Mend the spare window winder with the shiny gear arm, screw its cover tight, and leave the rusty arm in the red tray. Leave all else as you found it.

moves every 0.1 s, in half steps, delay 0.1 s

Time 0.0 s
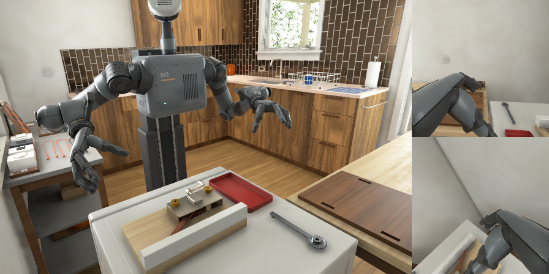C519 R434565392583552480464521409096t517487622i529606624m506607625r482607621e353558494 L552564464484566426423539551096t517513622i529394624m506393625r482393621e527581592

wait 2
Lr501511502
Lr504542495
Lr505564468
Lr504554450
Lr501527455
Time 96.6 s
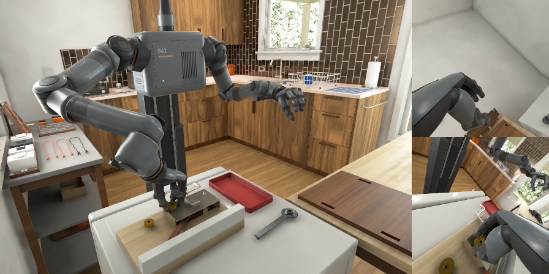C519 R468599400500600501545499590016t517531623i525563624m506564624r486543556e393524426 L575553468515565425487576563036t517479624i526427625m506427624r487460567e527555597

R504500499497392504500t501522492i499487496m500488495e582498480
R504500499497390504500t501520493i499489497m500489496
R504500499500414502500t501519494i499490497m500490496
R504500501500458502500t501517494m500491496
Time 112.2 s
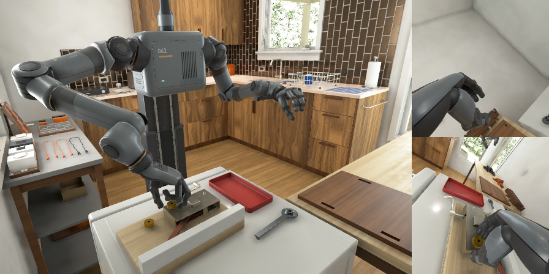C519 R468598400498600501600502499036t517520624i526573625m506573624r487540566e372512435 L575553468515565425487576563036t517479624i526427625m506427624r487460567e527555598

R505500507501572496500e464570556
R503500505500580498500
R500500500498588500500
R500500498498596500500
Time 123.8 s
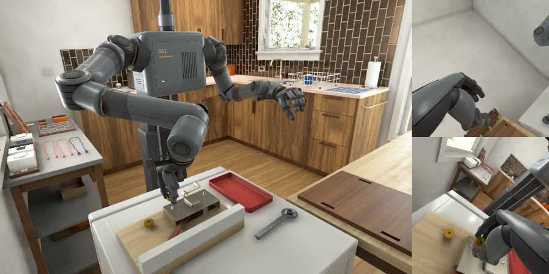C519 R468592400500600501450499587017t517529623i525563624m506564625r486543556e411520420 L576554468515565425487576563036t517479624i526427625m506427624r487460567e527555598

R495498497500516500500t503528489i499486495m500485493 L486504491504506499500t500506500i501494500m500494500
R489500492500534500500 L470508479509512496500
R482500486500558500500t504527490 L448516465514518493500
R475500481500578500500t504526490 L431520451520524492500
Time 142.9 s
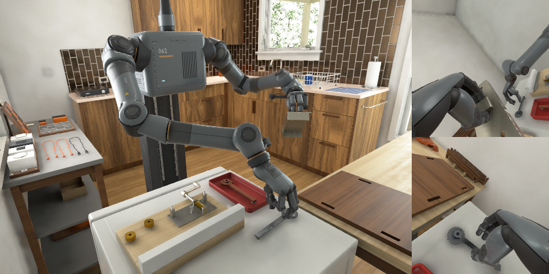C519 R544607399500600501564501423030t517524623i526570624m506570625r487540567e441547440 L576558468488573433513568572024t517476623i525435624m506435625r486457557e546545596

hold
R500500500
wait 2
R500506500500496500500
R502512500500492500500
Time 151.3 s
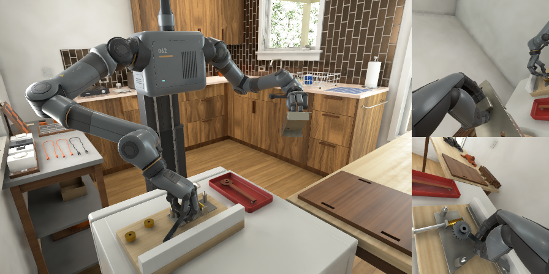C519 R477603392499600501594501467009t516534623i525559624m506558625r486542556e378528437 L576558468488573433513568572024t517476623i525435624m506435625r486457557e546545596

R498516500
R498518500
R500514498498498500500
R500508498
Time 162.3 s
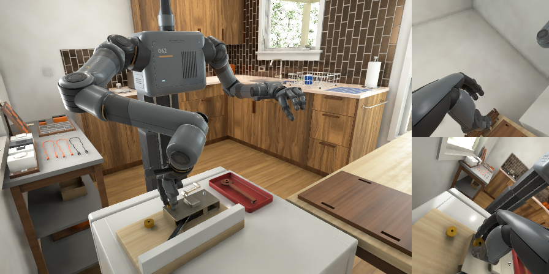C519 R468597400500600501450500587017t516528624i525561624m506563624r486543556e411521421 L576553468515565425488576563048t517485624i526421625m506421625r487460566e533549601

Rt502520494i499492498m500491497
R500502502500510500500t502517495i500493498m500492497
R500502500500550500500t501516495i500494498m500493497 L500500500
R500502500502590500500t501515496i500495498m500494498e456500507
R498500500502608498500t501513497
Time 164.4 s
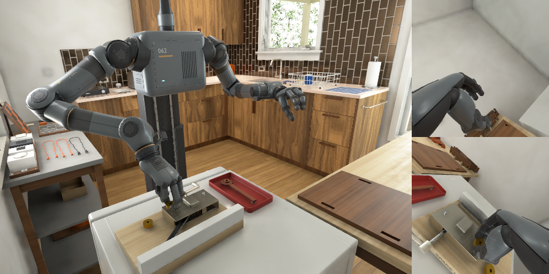C519 R468598400500600502564501423017t516530623i525562625m506565625r486543556e369537452 L576553468515565425488576564048t517485624i526421625m506421625r487460566e533549601

R498498498500614500500t502513496m500491496
R498498498500612500500i499492498
R498500500500606500500t502515496m500490497e612560511
R498498502500570502500t502521493i499489497m500489496
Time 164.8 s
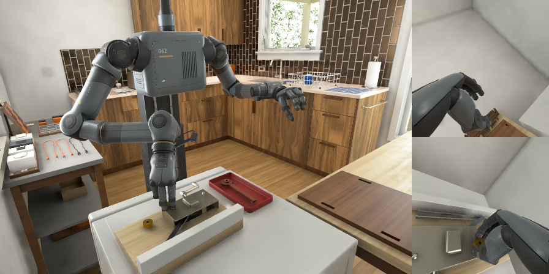C519 R468598400501600501486501401017t517529623i525562624m506564624r486543556e388557459 L576553468515565425488576564048t517485624i526421625m506421625r487460566e533549601

R497498504500528502500
Rt501518494i499490496
Rt501516495i499491497m500491496
Rt501512497i500493498m500493497
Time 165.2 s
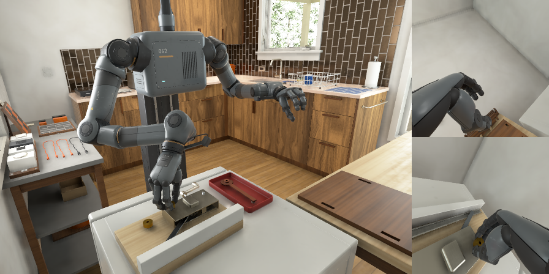C519 R468598400500600500456500410017t517530623i525562625m506564625r486543556e397562460 L576553468515565425488576564048t517485624i526421625m506421625r487460566e533549601

R498498502500502500500t500505499i500497500m500497499
R498498502500506500500t500499500i500501500m500501500
R498498502502506500500i500501500m500501500
R498496502t500499500i500502500m500502500
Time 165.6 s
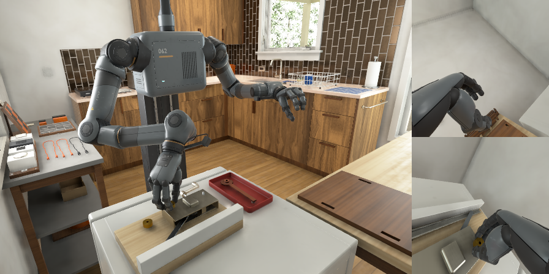C519 R468598400500600500453500412020t517528624i525563625m506566625r486543556e399562460 L576553468515565425488576563048t517485624i526421625m506421625r487460566e533549601

R500496502500462500500t500498500i500502500m500502500
R500496502498416502500t500495500i501506500m500505500r500500501e406458489
R497496504498390502500t500492500i501509500m500507500r500499505
R497496504500384500500i501507500m500505500r500499506
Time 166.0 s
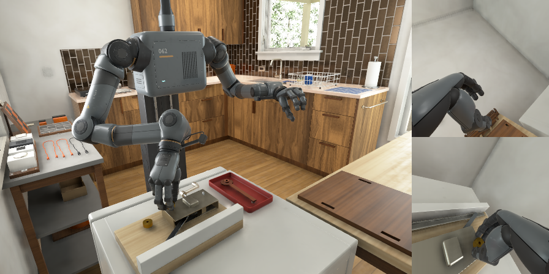C519 R468597400499600500479500402024t517526624i525566625m506568625r486543556e390558459 L576553468515565425488576563048t517485624i526421625m506421625r487460566e533549601

R502498502500386500500t500497500r500499505e406406472
R504498503498388500500r500499505
R504498503500388500500r500499505 L504502501
R502498500500394498500r500499504
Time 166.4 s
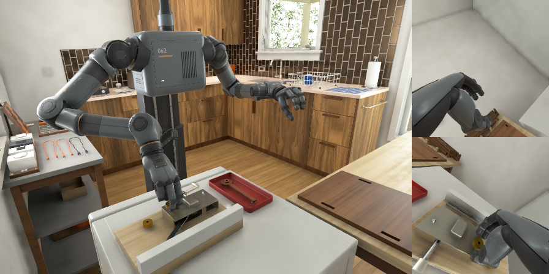C519 R468598401498600500566502425036t517520624i526573625m506573625r487541564e368534450 L576553468515565425488576563048t517485624i526421625m506421625r487460566e533549601

R499496496498404498500
R497498493498418498500
R495498493500426500500e524442454
R497498495500424500500 L500500500
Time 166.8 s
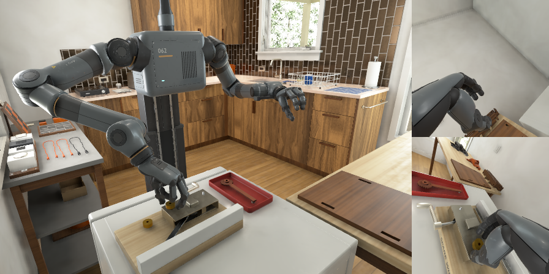C519 R467598400499600500599501483036t517521624i526573625m506573625r487540566e370515438 L576553468515565425488576563048t517485624i526421625m506421625r487460566e533549601

R500498498500420500500
R502498498500416500500
R502498498500404500500
R502498498500392500500
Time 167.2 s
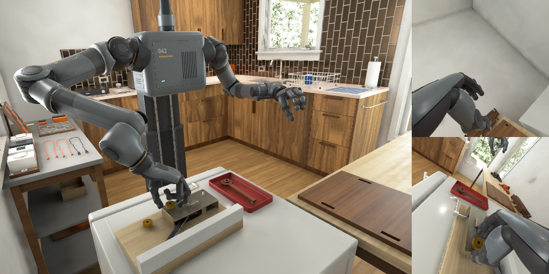C519 R467598400499600500590501543036t517521624i526573625m506573625r487540566e380519431 L576553468515565425488576563048t517485624i526421625m506421625r487460566e533549601

R504500499500388502500
R504502501500386502500
R504502501500388502500
R502504500498386502500e589502476
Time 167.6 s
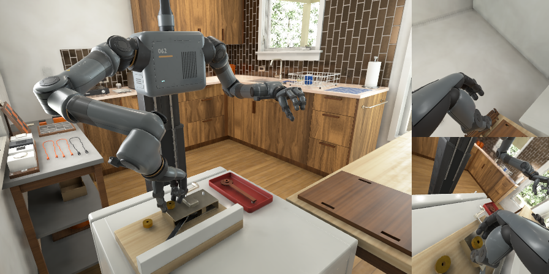C519 R468598400500600501530499596036t517521624i526573625m506573625r487540566e399525424 L576553468515565425488576564048t517485624i526421625m506421625r487460566e533549601

R502504500498386502500
R502504500498394502500
R502502500500432502500
R500500500500476502500
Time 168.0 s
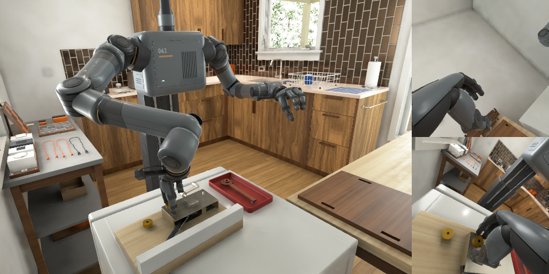C519 R468598400500600501454499589036t517521624i526573625m506573625r487540567e411525422 L576553468515565425488576563048t517485624i526421625m506421625r487460566e533549601

hold
hold
hold
hold
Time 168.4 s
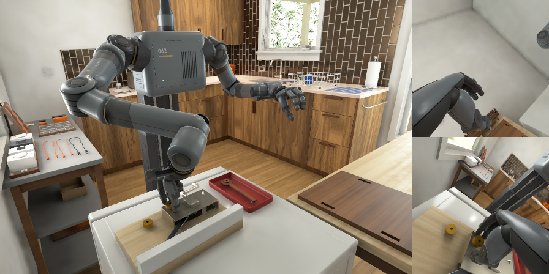C519 R468598400500600501450499587036t517521624i526573625m506573625r487540567e412525422 L576553468515565425488576563048t517485624i526421625m506421625r487460566e533549601

R500500500500502500500t500505500i499493500m500494500
R498500500500506500500
R494500499500508500500t500505500i499493500m500494500
R494500499500508500500t500505500i500495499m500494499
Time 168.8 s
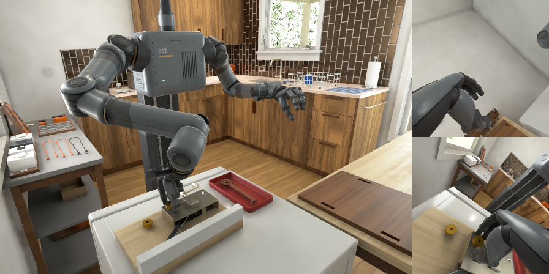C519 R468598400500600501452499588028t517524624i525568625m506569625r487540567e411525422 L576553468515565425488576563048t517485624i526421625m506421625r487460566e533549601

R498500500500508500500t500504500
R500500500500508500500t500504500
R500500500500508500500t501509497i500494498m500496498
R500498500500516500500t503528489i499485495m500487494r500500497
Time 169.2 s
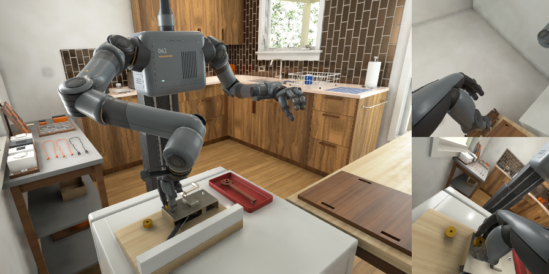C519 R467598400500600501458499591021t517527624i525565625m506565625r487540567e410525422 L576553468515565425488576563048t517485624i526421625m506421625r487460566e533549601

R500498500500550498500t506541479i498477491m500479490
R500498500500586498500t505539481i498479492r500500497e449496508
R500496500500602498500i498478491r500500497
R500496500500606498500t505535483i498480492m500480491r500500497
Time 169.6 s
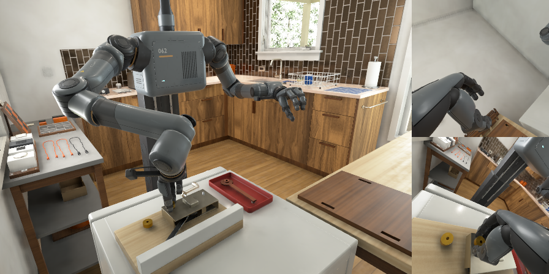C519 R467599400500600500492499600016t517531623i525563624m506564624r487540564e404525423 L576553468515565425488576563048t517485624i526421625m506421625r487460566e533549601

R502496498500606498500t505530487i499483494m500483493
R502496498500606498500t504524491i499487496m500487495r500500497e414482529
R500496498500606498500t503517494i499490497m500490496
R500496498501606496500t501512497i499492498m500492497r500501497
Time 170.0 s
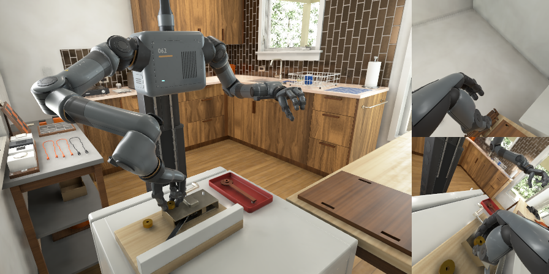C519 R467599400499600500565500576016t517531623i525563624m506564624r487540561e387523429 L576553468515565425488576563048t517485624i526421625m506421625r487460566e533549601

R500496498499596496500t501508498i499493498m500494498
R500496498498584498500t500507498i500494498r500501498
R500496498500578498500r500501499
R504496501500576498500t501511497i499492498m500492497r500501499e463520539
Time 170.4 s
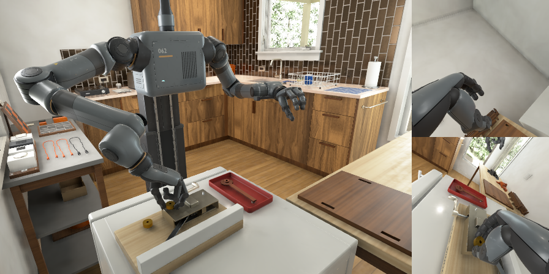C519 R467599400499600501599501514018t517529623i525564625m506565625r487541558e373517435 L576553468515565425488576563048t517485624i526421625m506421625r487460566e533549601

R504496503500576498500t502519494i499489497m500489495e467568559
R501496504500584498500t503525491i499487496m500487494
R502496502498594498500i499488496r500501500
R502496500498602500500t503522493m500487495
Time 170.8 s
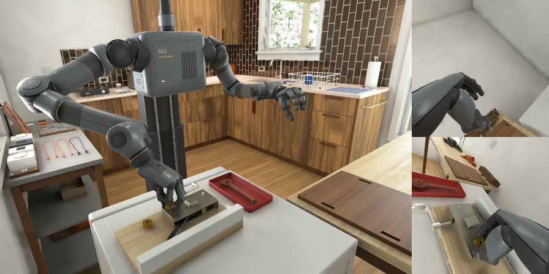C519 R467599400499600502590502456017t516529623i525562625m506564625r486542557e367527446 L576553468515565425488576564048t517485624i526421625m506421625r487460566e533549601

R502496500500606500500t503520493i499489496m500488495
R500498500500608500500t503519495i499490497m500489496
R500498500500608500500t502516495i499491497m500491496
R500498500500608500500t501513497i499492498m500492497e602570521
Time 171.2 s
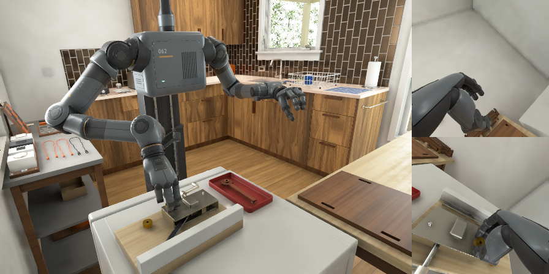C519 R468599400500600501532501405017t517529623i525562625m506564625r486543557e376551460 L576553468515565425488576564048t517485624i526421625m506421625r487460566e533549601

R500500500500608500500t501511497i500494498m500493497
R500500500500584502500t501509498i500495499m500494498
R500500502502540502500t501508498i500496499m500495498
Rt501507498
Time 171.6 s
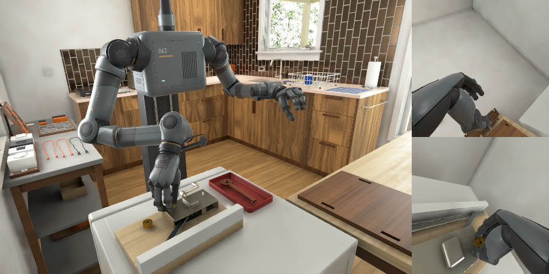C519 R468599400500600500457500410018t517529623i525563625m506564625r486543557e399564464 L576553468515565425488576564048t517485624i526421625m506421625r487460566e533549601

Rm500495498
hold
R500500502500500500500t500504499i500498499m500498499
R500498502500504500500t500501500i500501500m500500501
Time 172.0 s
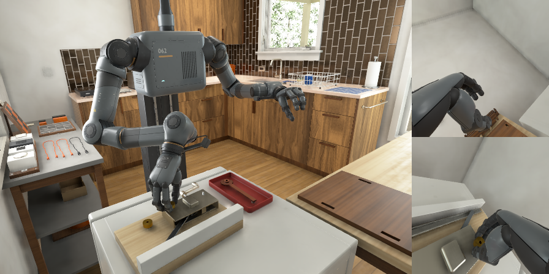C519 R468599400500600501456501410019t517528623i525563625m506564625r486543557e400564464 L576553468515565425488576563048t517485624i526421625m506421625r487460566e533549601

R500498502500506500500t500499500m500501500
R500496502500508500500t500498500i500501500m500501500
R500496502500482500500t500498500i500502500m500502499
R500496502500434500500t500497500i500503500m500503500e423472488
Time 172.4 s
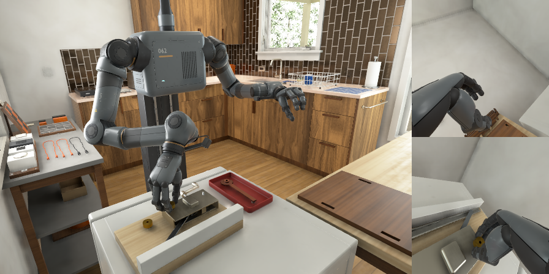C519 R468598400500600500452500412022t517527624i525565625m506566625r486543557e401564464 L576553468515565425488576563048t517485624i526421625m506421625r487460566e533549601

R498496502500400502500t500493500i501509500m500508500r500499504
R497496504498388502500t500495500i501508500m500506500r500499505 L496498499
R499496504498386500500i501505500r500499505e393416475
R500498502500384500500r500499505
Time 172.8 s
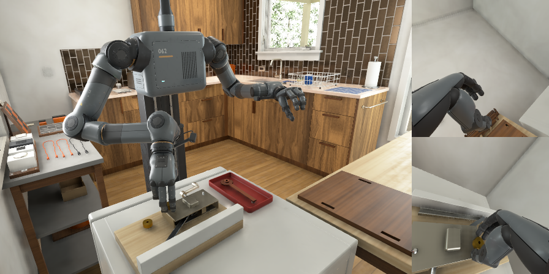C519 R468598400499600500512501401034t517522624i526572625m506572625r487542560e382556461 L575553468515565425488576563048t517485624i526421625m506421625r487460566e533549601

R502498502500388500500r500499504
R502498502500394498500r500499504
R500496500500402498500
R497496495500412498500
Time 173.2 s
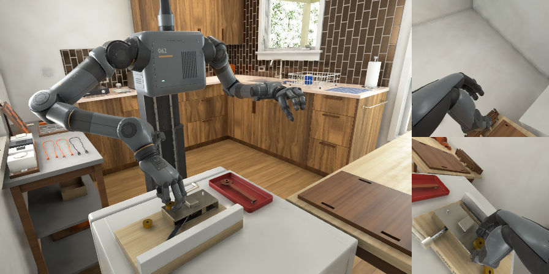C519 R468598401499600501581501442036t517521623i526573625m506573625r487541565e367533450 L576553468515565425488576563048t517485624i526421625m506421625r487460566e533549601

R496498491498418500500e520428443
R498498491498420500500e531468458
R499498496500418500500e540500465
R500498500500414502500
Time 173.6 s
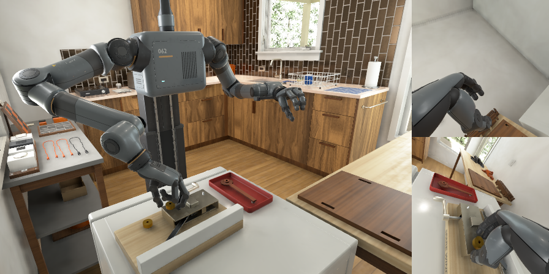C519 R467598400499600500600501510036t517521623i526573625m506573625r487541566e373518436 L576553468515565425488576563048t517485624i526421625m506421625r487460566e533549601

R502498500500404502500
R502498500502392502500
R504500501502388502500
R504500501500386502500
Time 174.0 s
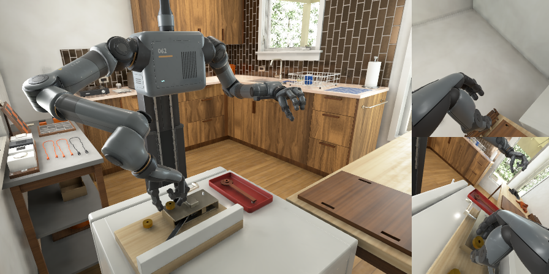C519 R467598400500600500575500567036t517521623i526573625m506573625r487541566e383523431 L575553468515565425488576563048t517485624i526421625m506421625r487460566e533549601

R502502500500388502500
R502502500500386502500e592500472
R502504500497386504500
R502502500497392504500e565488483
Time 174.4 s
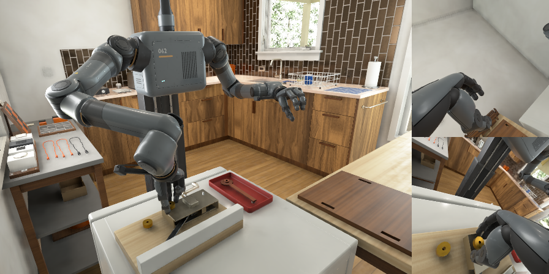C519 R467598400501600501500499600036t517521623i526573625m506573625r487541566e402526424 L576553468515565425488576563048t517485624i526421625m506421625r487460566e533549601

R502502502499430504500
R500500500500472502500
hold
hold
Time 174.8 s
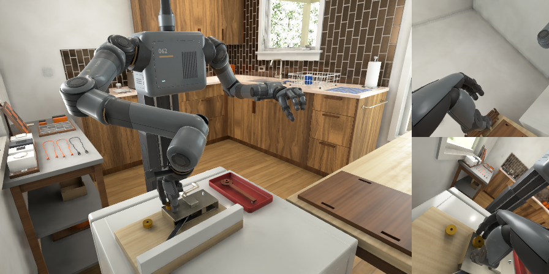C519 R467599400500600501450499586036t517521623i526573625m506573625r487541566e411525422 L576553468515565425488576563048t517485624i526421625m506421625r487460566e533549601

hold
hold
R502498500500504500500t500505500i499494500m500494500
R500498500500506500500
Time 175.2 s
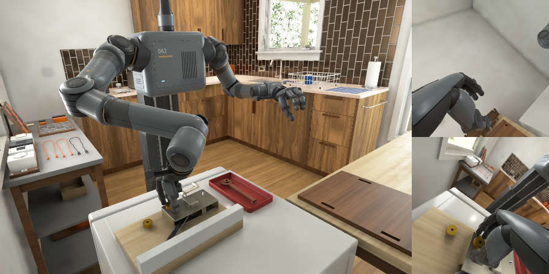C519 R467599400500600501450499587036t517521623i526573625m506573625r487541566e411525422 L576553468515565425488576563048t517485624i526421625m506421625r487460566e533549601

R498500500500508500500i499493500m500494500
R498502500500508500500t500504500i499494499m500494499
R498500500500508500500t500504500
R500500500500508500500m500497500
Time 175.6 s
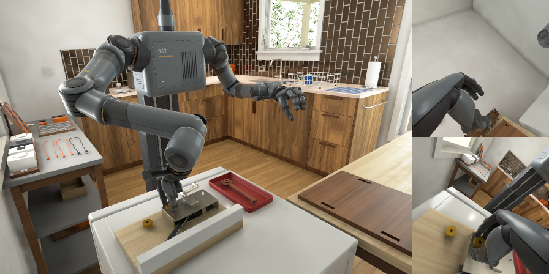C519 R467599400500600501454499589024t517526623i525566625m506566625r487541566e411525422 L576553468515565425488576563048t517485624i526421625m506421625r487460566e533549601

R500500500500508500500t501508498i500495499m500496499
R500498500500516500500t503528489i499485495m500487494r500500498
R500498498500550498500t506543478i498477491m500479489r500500497
R500498500500586498500e449496508
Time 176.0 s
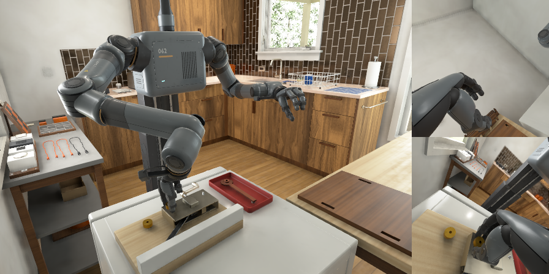C519 R467599400499600500462499592018t517528623i525563624m506563624r487541566e409525422 L576553468515565425488576563048t517485624i526421625m506421625r487460566e533549601

R500498500500602498500t505535484i498480492m500481491r500500497
R500496500502608498500t504528489i499484494m500484493r500500497
R500496498500606498500t503525490i499486495m500486494
R500496498500606498500t503521493i499488496m500488495r500500497e412480531
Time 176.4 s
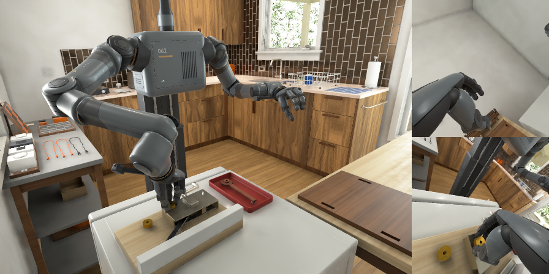C519 R467599400499600501531500595016t517530623i525562624m506564624r487541562e396525425 L575553468515565425488576563048t517485624i526421625m506421625r487460566e533549601

R500496498500608498500t502515496i499491498m500491497
R500496498501606496500t501510497i499493498m500493497r500501497
R500496498499596496500t501508498i500494499m500494498
R500496498498586498500t500505499i500495499m500495498r500501498
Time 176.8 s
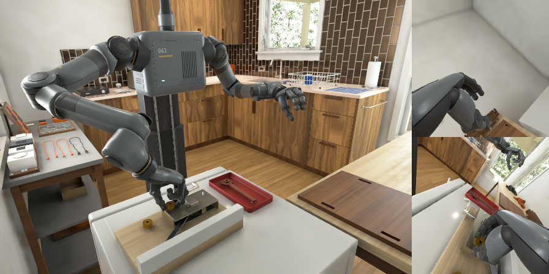C519 R467599400499600501593500536018t517529623i525563625m506564625r487541559e375518434 L576553468515565425488576563048t517485624i526421625m506421625r487460566e533549601

R502496500500578498500t500508498i499493498m500493497r500501498
R504496503500576498500t501512496i499491497m500491496r500501499e463524541
R504496503500576498500i499492497e467568559
R501496504500584498500t502516496i499492498m500491497
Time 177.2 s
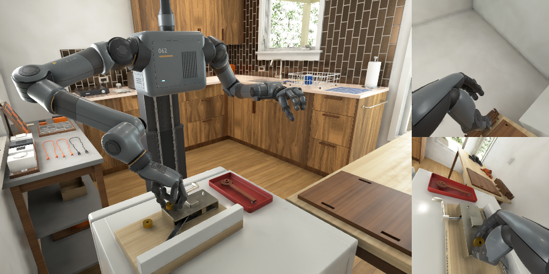C519 R467599400499600501597502477018t516528623i525562625m506563624r486543557e368523442 L576553468515565425488576564048t517485624i526421625m506421625r487460566e533549601

R501496504498592498500t503521494i499490497m500488496
R502496502498602500500t504527491i499486496m500485494
R502498502500606500500t504524492i499487496m500485494
R502498500500608500500t503518494i499489496m500488495
